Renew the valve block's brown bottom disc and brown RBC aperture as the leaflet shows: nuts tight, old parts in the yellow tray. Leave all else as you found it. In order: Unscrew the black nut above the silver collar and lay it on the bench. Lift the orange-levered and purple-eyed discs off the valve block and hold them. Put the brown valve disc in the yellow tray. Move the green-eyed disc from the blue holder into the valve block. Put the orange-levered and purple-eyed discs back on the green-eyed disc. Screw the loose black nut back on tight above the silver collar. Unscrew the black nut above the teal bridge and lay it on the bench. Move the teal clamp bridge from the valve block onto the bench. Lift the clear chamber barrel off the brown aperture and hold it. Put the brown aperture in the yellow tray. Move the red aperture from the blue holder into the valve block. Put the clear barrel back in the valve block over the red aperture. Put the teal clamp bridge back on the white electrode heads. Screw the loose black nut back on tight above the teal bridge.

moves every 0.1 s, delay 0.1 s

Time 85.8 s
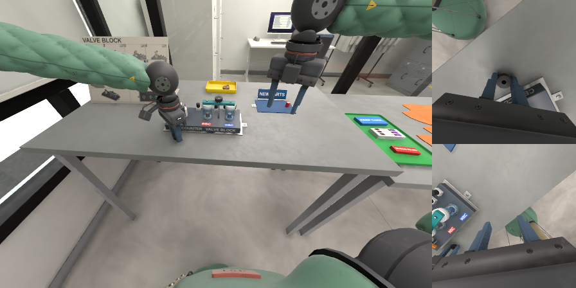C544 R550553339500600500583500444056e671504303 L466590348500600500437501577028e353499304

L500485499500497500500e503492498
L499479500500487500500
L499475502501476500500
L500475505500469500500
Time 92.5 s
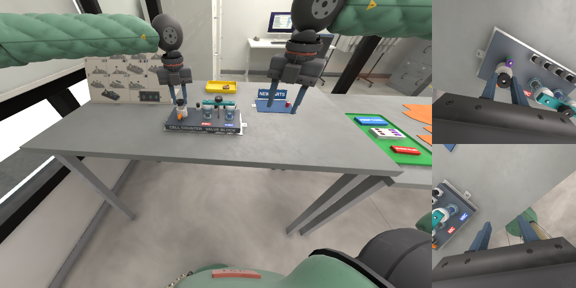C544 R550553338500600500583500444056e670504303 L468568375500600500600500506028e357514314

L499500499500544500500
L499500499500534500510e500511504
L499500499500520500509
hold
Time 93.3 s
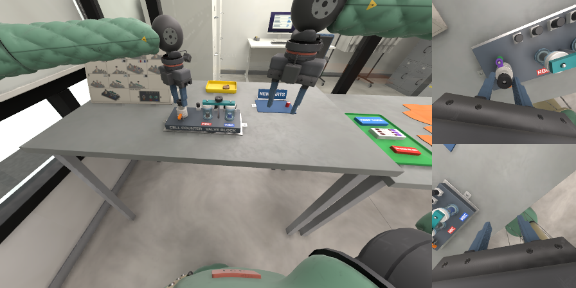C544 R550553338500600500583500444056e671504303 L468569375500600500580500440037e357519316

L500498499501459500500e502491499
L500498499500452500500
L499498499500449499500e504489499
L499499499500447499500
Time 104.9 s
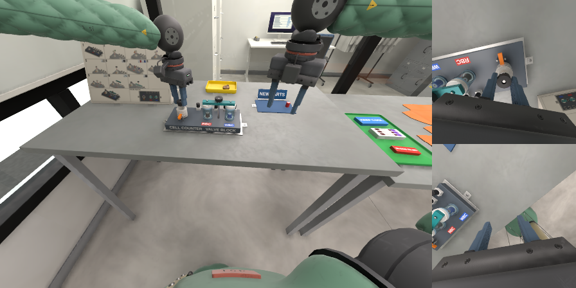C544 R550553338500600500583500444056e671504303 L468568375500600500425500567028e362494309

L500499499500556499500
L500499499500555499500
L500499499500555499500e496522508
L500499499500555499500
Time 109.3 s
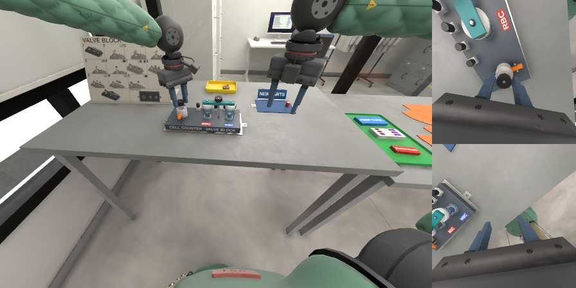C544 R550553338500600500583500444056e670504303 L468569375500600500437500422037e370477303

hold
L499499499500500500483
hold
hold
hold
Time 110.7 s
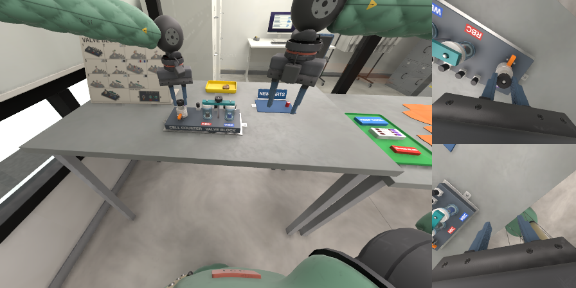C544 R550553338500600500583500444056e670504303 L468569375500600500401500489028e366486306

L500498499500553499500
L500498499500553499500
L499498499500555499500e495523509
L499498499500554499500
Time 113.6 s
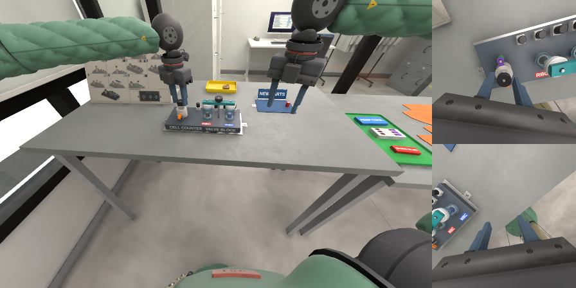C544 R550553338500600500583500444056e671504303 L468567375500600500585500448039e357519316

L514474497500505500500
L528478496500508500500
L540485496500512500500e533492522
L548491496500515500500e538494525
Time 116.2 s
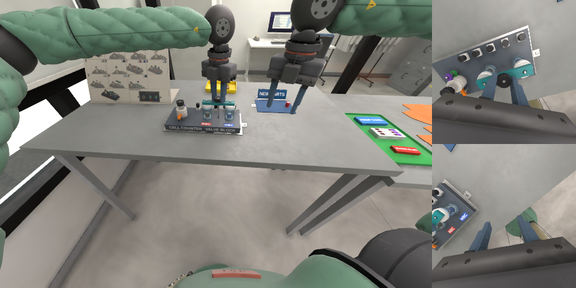C544 R550553338500600500583500444056e670504303 L505564372500600500586500448028e385511332

L499498499500448500500
L499498499500447500500e505484496
L499498499500447500500
L499498499500448500500e506482495
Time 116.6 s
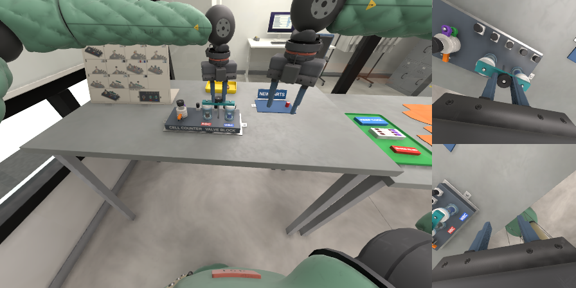C544 R550553338500600500583500444056e670504303 L505564372500600500597500525028e386504330

L499498499500448500500
L499498499500447500500
L499498499500448500500e508482495
L499498499500449500500
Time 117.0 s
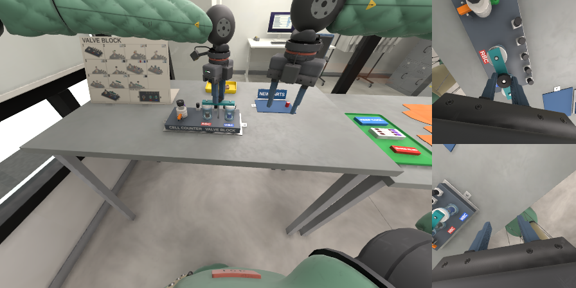C544 R550553338500600500583500444056e670504303 L505564372500600500551500586028e388495327

L499498499500448500500e511479493
L499498499500447500500
L499498499500448500500
L499498499500448500500e514479493
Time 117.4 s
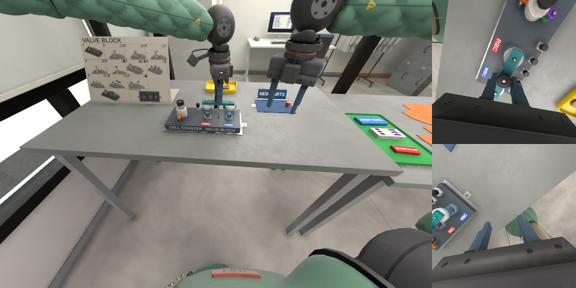C544 R550553338500600500583500444056e670504303 L505563372501600500475500597028e391485322

L499498499500448500500
L499498499500448500500e517477491
L499498499499448500500
L499498499499447500500e520477490
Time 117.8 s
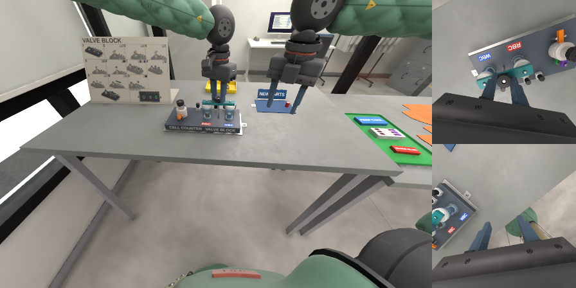C544 R550553339500600500583500444056e670504303 L505564372501600501414500551028e396474317

L499498499500447500500
L499498499500448500500
L499498499500448500500e525476488
L499498499500449500500
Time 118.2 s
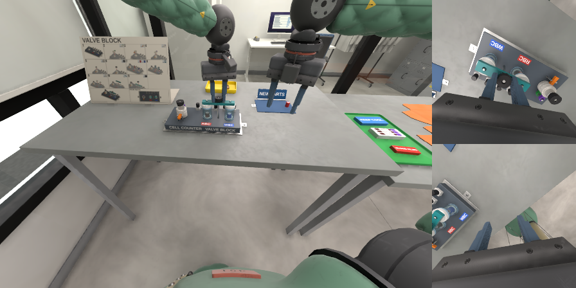C544 R550553339500600500583500444056e670504303 L505563372500600500403500474028e403463311

L499498499500449500500
L499498499500456500500
L499498499500464500510
L499498499500480500509
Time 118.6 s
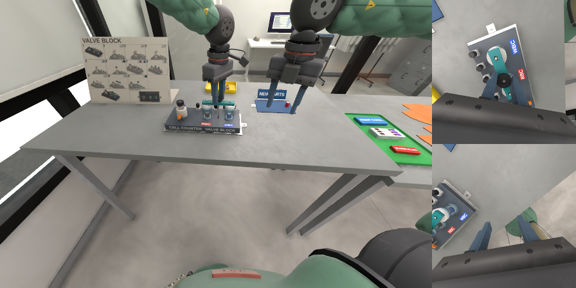C544 R550553339500600500583500444056e670504304 L505564372501600500446500416028e413452304

hold
hold
L499498498500503500500
L500498498500514500500e498509510
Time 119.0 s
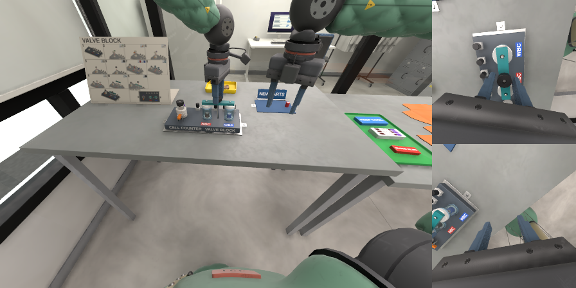C544 R550553339500600500583500444056e670503303 L505563372501600500462500408037e416450301

L500499499500528500500
L499499499501541500500
L498499499501548500500
L498499499500552500500
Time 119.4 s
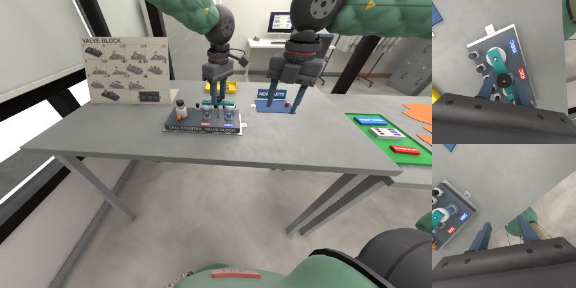C544 R550553339500600500583500444056e669503303 L505563372500600500423501436037e407457307

L500499499500553500500e481532523
L500499499500553500500
L500498498500553500500
L499498498500552500500e485531519
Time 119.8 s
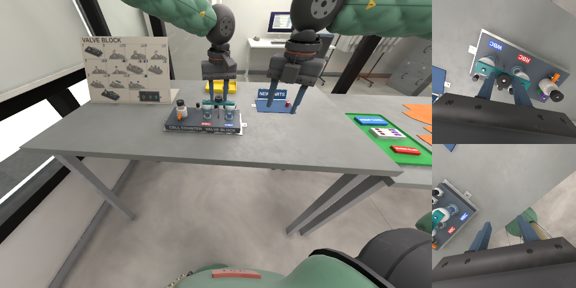C544 R550553338500600500583500444056e670504303 L505563372500600500400500509037e398470315

L499499499501552500500
L499499499501552500500e490529517
L499499499500552500500
L500499498500552500500e493528516
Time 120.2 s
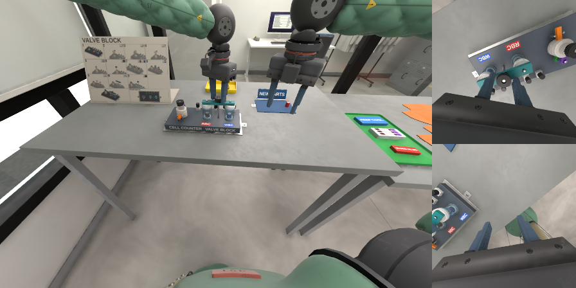C544 R550553338500600500583500444056e670503303 L505563372500600501429500570037e394478319

L499500498500552500500
L499499499500551500500e494527513
L499499499500552500500
L500498499500552500500e498526513
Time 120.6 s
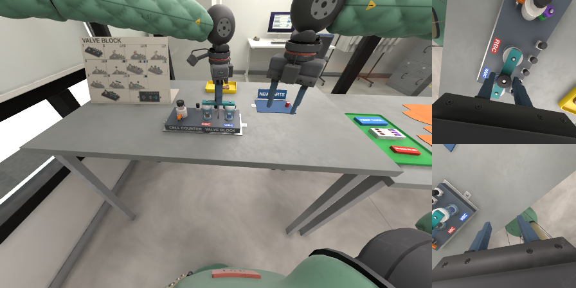C544 R550553338500600500583500444056e670504303 L505563372500600500499500600037e389489324

L500499499500552500500
L499499498500552500500e498524511
L499499498500552500500
L499498499500552500500e500522510
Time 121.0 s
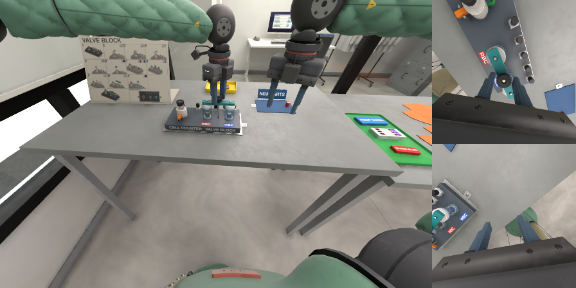C544 R550553338500600500583500444056e670504303 L505563372500600500571500571037e387498328

L499499499500552500500
L499498499500553500500e500522509
L499499499500553500500
L499499499500552500500e502520508
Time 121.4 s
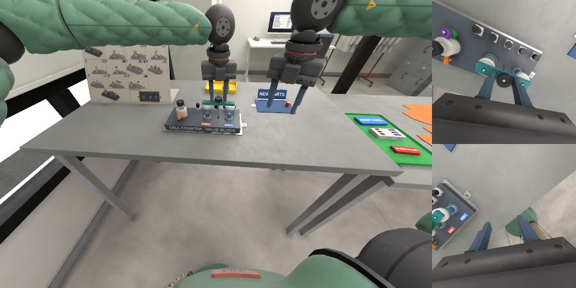C544 R550553338500600500583500444056e670504303 L505563372500600500600500500037e386507331

L500499498500550500500
L500498498500544500500
L499499499501536500500e503514506
L499499499501521500500
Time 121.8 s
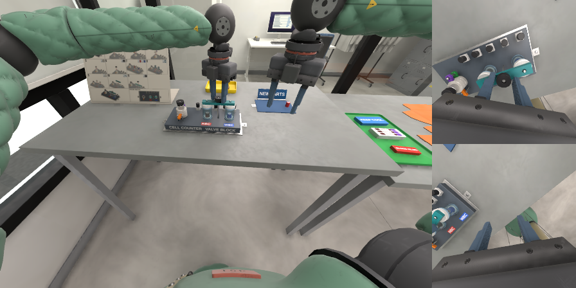C544 R550553338500600500583500444056e670504303 L505563372500600500574500433037e385514333

L499499499500507500500
hold
L499498499500500500483
hold
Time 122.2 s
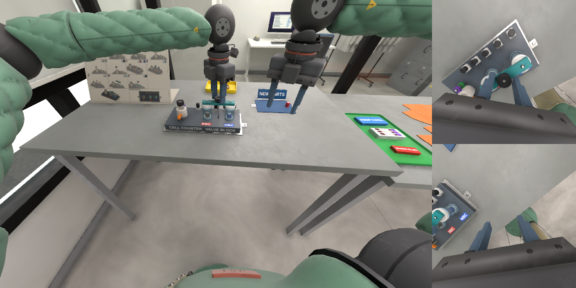C544 R550553338500600500583500444056e670504303 L505563372500600500560500420037e385515333

hold
hold
hold
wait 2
L499499499500485500500
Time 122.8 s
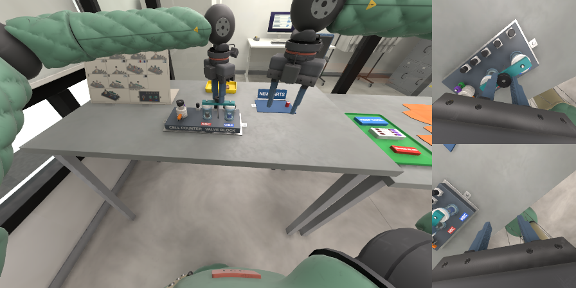C544 R550553338500600500583500444056e670504303 L505563372500600500560500420028e385515333

L500499499500470500500
L500499499500459500500e503489498
L500499499500451500500
L499499499500447500500e503485496
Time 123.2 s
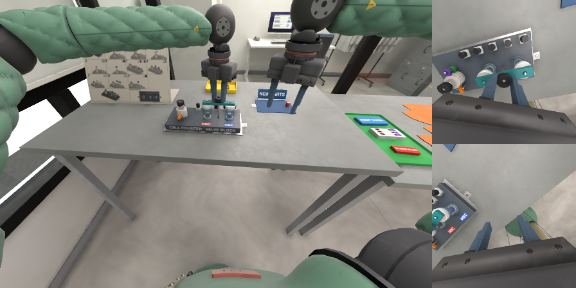C544 R550553338500600500583500444056e670504303 L505563372500600500594500467028e386510332

L499499499500448500500
L499499499500448500500e505484496
L499499499500448500500
L499499499500449500500
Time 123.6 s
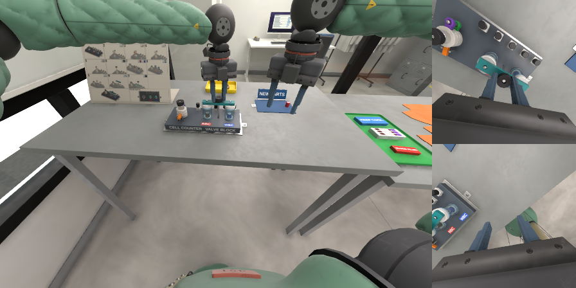C544 R550553338500600500583500444056e670504303 L505563372500600500594500535028e386504330

L499499499500449500500e507484496
L499499499500448500500
L499499499500447500500e509481495
L499499499499448500500
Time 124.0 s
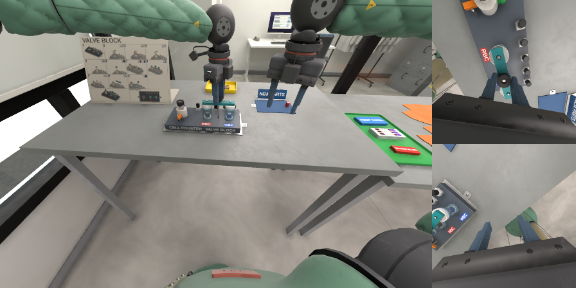C544 R550553339500600500583500444056e670504303 L505563372500600500533499594028e388493326

L499499499499449500500e510481494
L499499499499448500500
L499499499500447500500
L499499499500447500500e514479493
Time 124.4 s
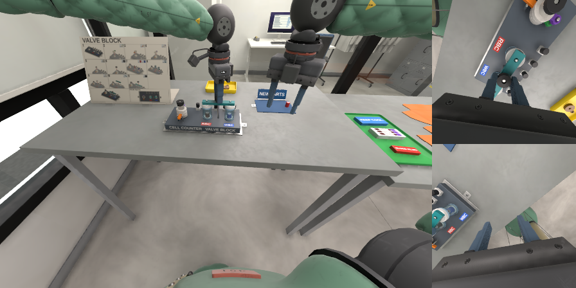C544 R550553339500600500583500444056e670504303 L505563372501600500457500590028e391484322

L499499498500448500500
L499499498500448500500e516478492
L499499498499449500500
L499499498499448500500e520477491
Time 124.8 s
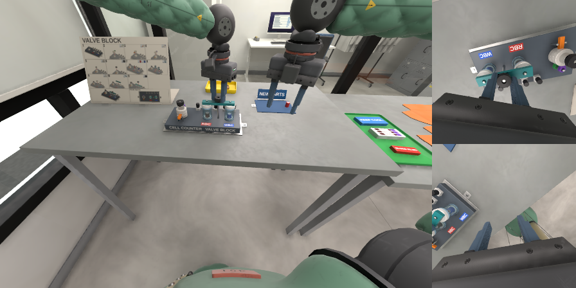C544 R550553339500600500583500444056e670504303 L505563372500600500409500542028e395475318

L499499498500448500500
L500499498500448500500
L499499498500448500500
L500499498500447500500e528476487
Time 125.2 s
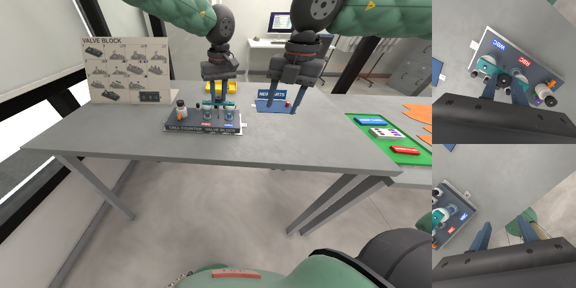C544 R550553339500600500583500444056e670504303 L505563372500600500406501466028e402464311

L500499498500448500500
L500499498500456500500
L499499499500465500510
L499499499500479500509
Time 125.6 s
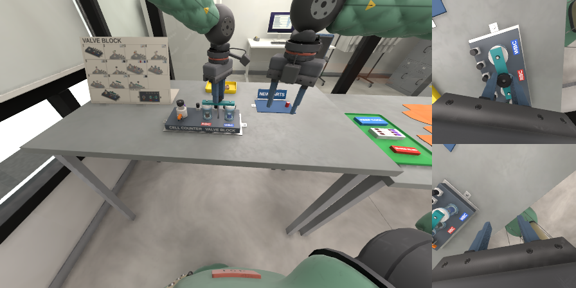C544 R550553339500600500583500444056e670504303 L505563372501600500451501413028e412453304

hold
hold
L499498498500503500500
L499498498500515500500
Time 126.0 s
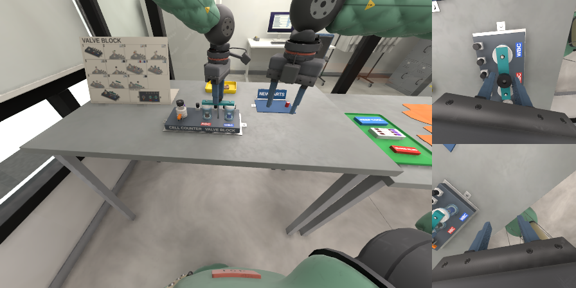C544 R550553339500600500583500444056e670503303 L505563372501600500461500408037e415450302

L500498498500530500500e488518516
L500499499500543500500
L499499499500552500500
L498499499500554500500
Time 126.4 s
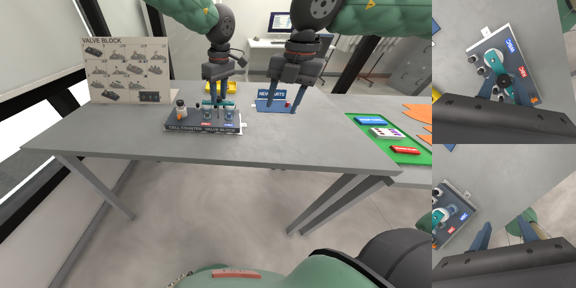C544 R550553339500600500583500444056e670503304 L505563372500600500421500438037e409456306

L499498499501555500500e481532522
L500498499501555500500
L500498498500555500500
L500499499500555500500e487532520
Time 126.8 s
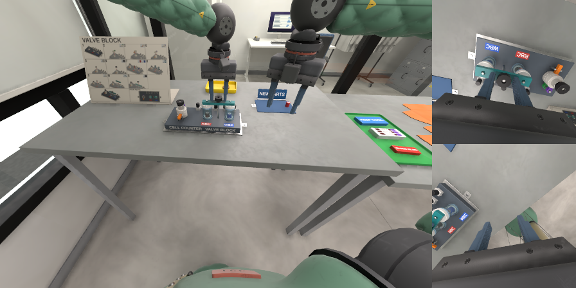C544 R550553338500600500583500444056e670504303 L505563372500600500404500527037e397472316

L499499499500555500500
L499499499500556500500e490531517
L499500498500556500500
L499499498500555500500e493529515
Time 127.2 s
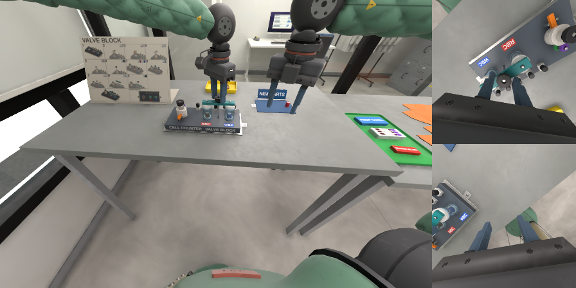C544 R550553338500600500583500444056e670503303 L505563372500600500446500584037e393480320

L499499499500554500500
L500499499500556500500e495528514
L500499499500556500500
L500498499500556500500e497526512
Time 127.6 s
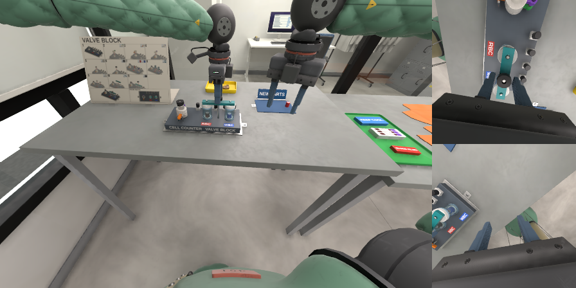C544 R550553338500600500583500444056e670504303 L505563372500600500526500596037e389492325

L499499499500554500500
L499499499500555500500e498524510
L499499498500556500500
L499498498500556500500e500523510
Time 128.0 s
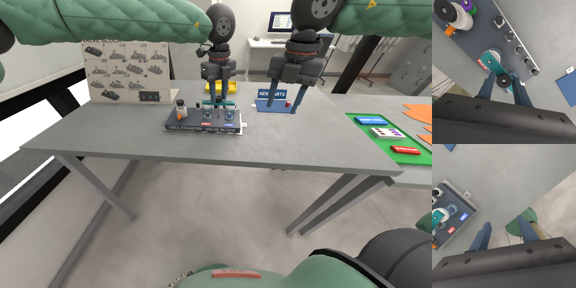C544 R550553338500600500583500444056e670503303 L505563372500600500589500546037e386501329

L499499499500554500500
L499499499500546500500
L499499499500537500500e502515506
L500498499500521500500
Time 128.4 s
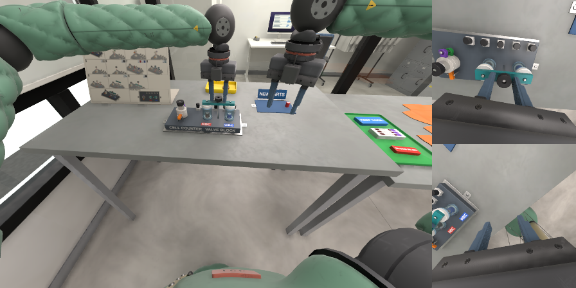C544 R550553338500600500583500444056e670504303 L505563372500600500596500473037e385510332

L500499498500507500500
hold
L499499499500500500483
hold
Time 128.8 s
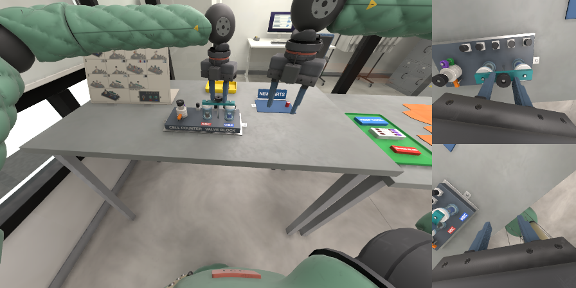C544 R550553338500600500583500444056e670504303 L505563372500600500592500461037e385511332

L499498499
hold
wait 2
L499498499500485500500
L499498499500468500500
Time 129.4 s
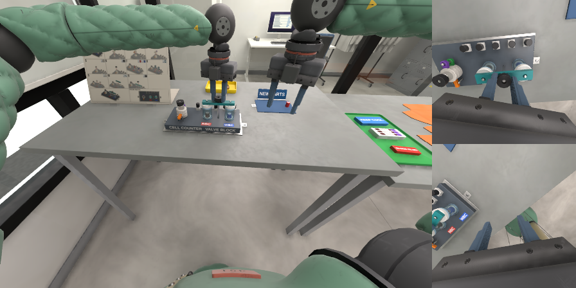C544 R550553338500600500583500444056e670504303 L505563372500600500592500461028e385511332

L499498499500456500500e503488497
L499498499500449500500
L499498499500446500500e506483496
L499498499500445500500
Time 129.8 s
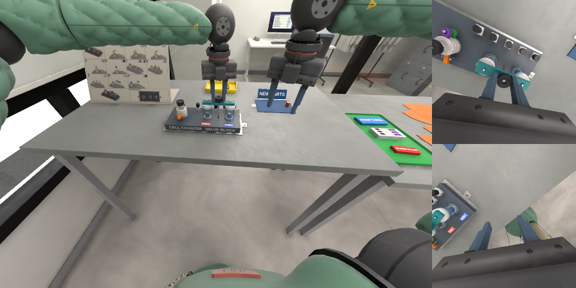C544 R550553338500600500583500444056e670504303 L505563372500600500598500521028e386505330

L499498499500445500500e507482495
L499498499500445500500
L499498499500444500500e509481495
L499498499500444500500
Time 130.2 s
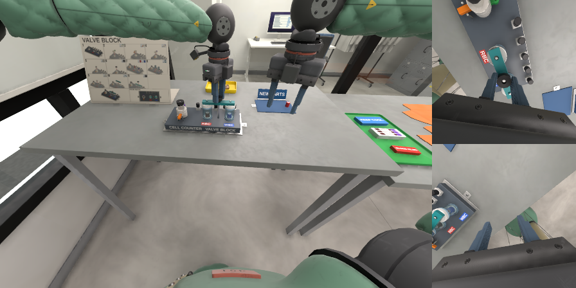C544 R550553338500600500583500444056e670504303 L505563372501600500550499586028e387496327

L499498499499445500500e511479494
L499498499499445500500
L499498499499444500500e514478493
L499498499499445500500
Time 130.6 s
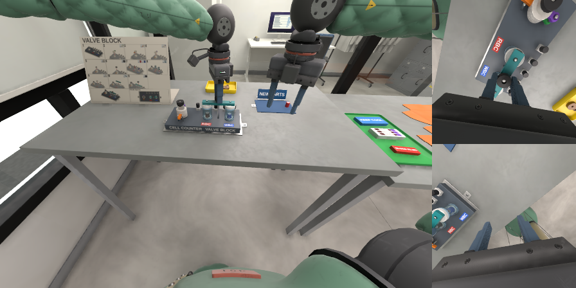C544 R550553338500600500583500444056e670504303 L505563372501600500469500595028e390486323

L499498499500445500500
L499498499500445500500e517477491
L499498499499444500500
L500498499500444500500e521474489
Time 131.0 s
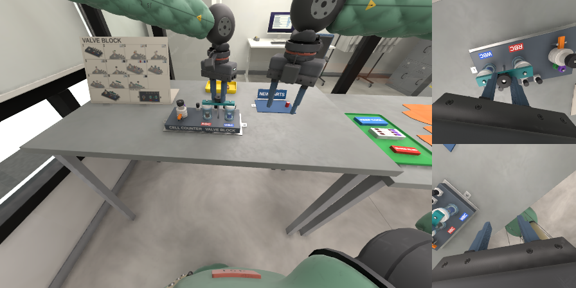C544 R550553339500600500583500444056e670504303 L505563372501600500405500532028e397472316

L499498499500444500500
L499498499500444500500e525474487
L499498499500445500500
L499498499500446500500
